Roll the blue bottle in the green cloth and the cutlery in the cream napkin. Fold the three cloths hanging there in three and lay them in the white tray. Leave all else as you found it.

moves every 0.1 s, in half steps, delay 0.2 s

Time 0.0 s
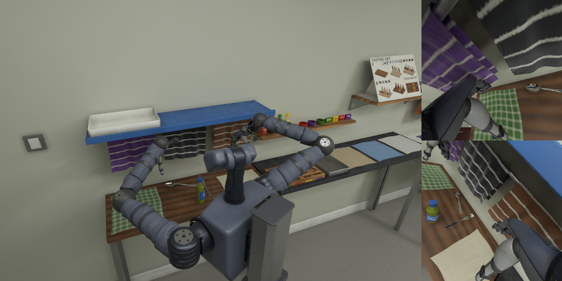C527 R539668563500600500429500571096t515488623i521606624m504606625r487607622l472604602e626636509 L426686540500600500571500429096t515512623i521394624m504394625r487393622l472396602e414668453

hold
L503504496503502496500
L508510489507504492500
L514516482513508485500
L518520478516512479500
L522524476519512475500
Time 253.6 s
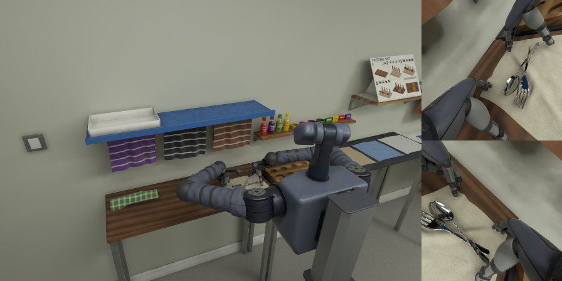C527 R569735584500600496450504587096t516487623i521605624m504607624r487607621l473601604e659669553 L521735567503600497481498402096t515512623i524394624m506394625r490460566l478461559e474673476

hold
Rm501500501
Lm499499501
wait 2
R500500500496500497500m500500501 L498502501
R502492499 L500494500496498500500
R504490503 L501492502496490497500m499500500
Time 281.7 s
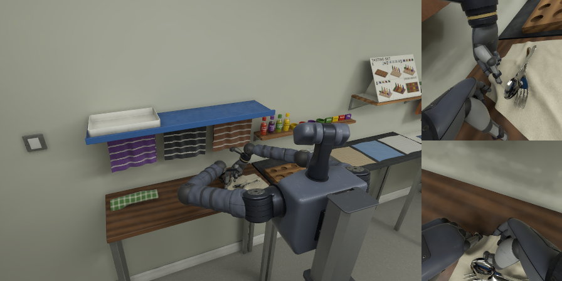C527 R534733581477579444468549581013t515527624i516568625m506544574r490540566l479539559e623675548 L523736568507600496485498401067t515512623i516404626m506457574r490460566l478461559e475678477

R498500505i499502502
R498500505t500501501i500498501 L501508497
R498502505t500503500i501496500r499500500
R498502505t500505500i501495500 L501510497
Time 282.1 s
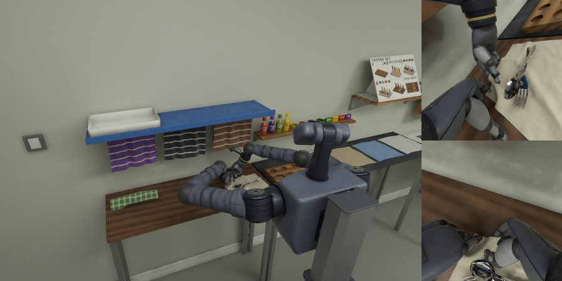C527 R533733582477579444468549581008t515531624i515564625m506543574r491540566l478539560e621675547 L523736568507600496485498401067t515512623i515404626m506457574r490460566l478461559e475678477

R498500505t500503500
R496500506t501512496i502488496m500500498r500500499l500500499 Li501503501
R496502506t502523491i504477490m500500497r500500497l501500497
Rt503528487i505473486m500500497
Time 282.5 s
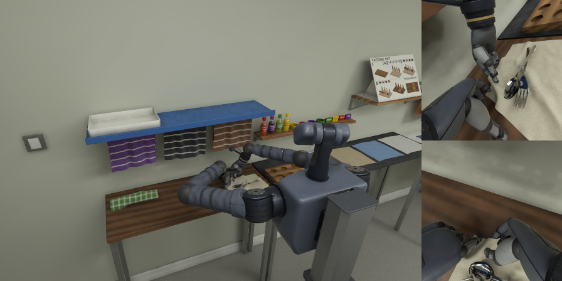C527 R533733583477579444468549581001t515535624i516559626m506543574r490540566l478539560e620675547 L523736568507600496485498401067t515512623i515404626m506457574r490460566l478461559e475678477

R500502504m500500497r500500497l501501497
Rm500500497r500500497l501501497 Li501502500
Rm500500497
Rm500500497r500500497l500500498 Li501501500
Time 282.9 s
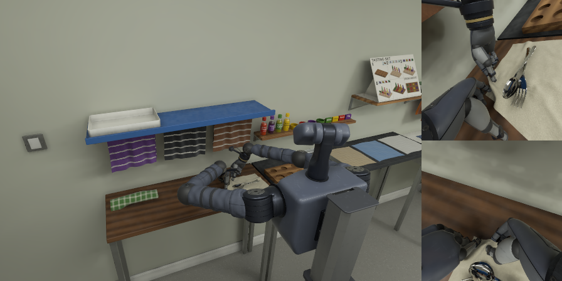C527 R532734584477579444468549581000t515541623i517553623m506544571r490540563l479539557e618675546 L523736568507600496485498401067t515512623i515404626m506457574r490460566l478461559e475678476

Rt503524488m500500497r500501497l500500498
Rm500500497l500500498
Rm500500497r500501498l500501498 Li501502501
Rm500500497r500501498 Li501503501
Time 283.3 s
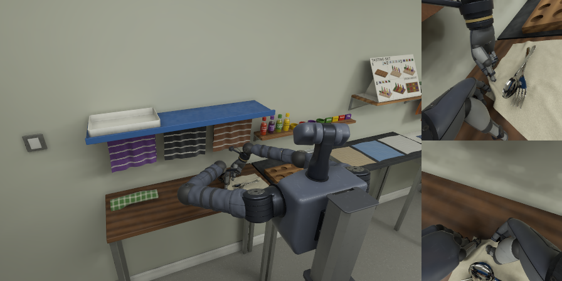C527 R532734584477579444468549581000t515542622i517553623m506544567r490540559l479540554e618675546 L523736568507600496485498401067t515512623i516403626m506457574r490460566l478461559e475678476

Rl500501499
Rm500501498r500501499l500501499
hold
Rr499501499
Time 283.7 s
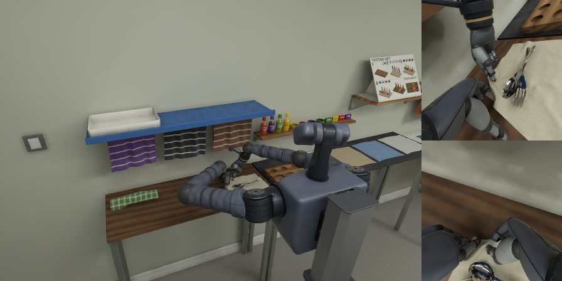C527 R532734584477579444468549581000t515542622i517553623m506545563r490542557l478541551e618675546 L523736568507600496485498401067t515512623i516403626m506457574r490460566l478461559e475678476

Rr499501499
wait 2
Rr500501500 L497498499493498499500t500499501i500504501
L496488500492494497500t500495501i500508502
R499500498 L492480502490490494500
R500498496501502502500 L490474503489488492500t500495501i499502500
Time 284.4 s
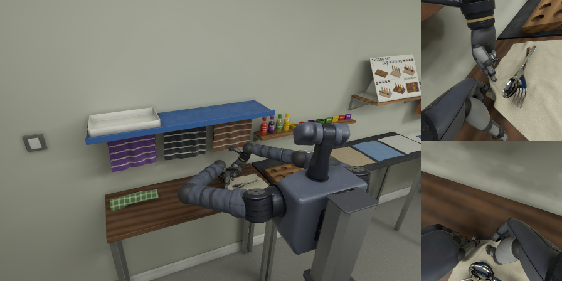C527 R532734584477579444468549581000t515542622i517553623m506545563r490543556l478542551e618675546 L522735568508600495486496401067t515512623i516404626m506457574r490460566l478461559e475677477

L488476504490488489500t500496501i499496499r500500499
R504498498501500502500 L487480506489486487500t500489502i500503500m501500498r500500497l501500498
R503496496502500504500 L484482508490486489500t500497499i500497498m501500500r500499500l501500500
R504496498 L485484510490486489500t500498499m500500501r500500501
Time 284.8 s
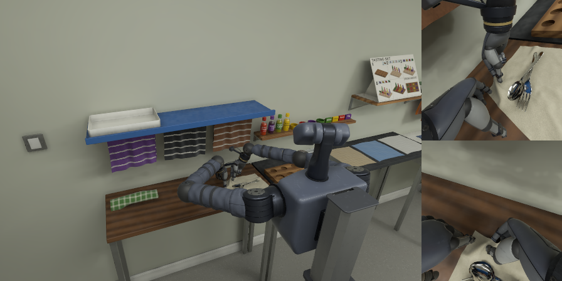C527 R533733584476579444468548582000t515542622i517553623m506545563r490543556l478542551e620675547 L520730568516598488495489401058t515505625i515408627m506457574r490460566l478461559e475675478

R504496498503500501500 L485484510490486489500t500501499i500496498
R502494499503500501500 L485486510490486489500t500497500i500502500l500500501
R503494501504500503500e510494506 L485492510492484488500t500495500i500505500
R504496498e514492506 L486496512492484488500t500492500i500505500
